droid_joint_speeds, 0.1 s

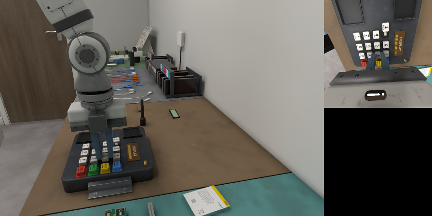R joints 15 24 134 0 22 -92, 418 -98 58, 1 0 -100, 97 -23 1, 15. Torso joints 488. Base. Camera 370 -506 339, 39 83 -40, 90 -43 0

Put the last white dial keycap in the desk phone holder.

[0.00, 0.02, 0.01, 0.00, -0.04, 0.00, 0.91, 0.000, 0.000, 0.000, 0.00]
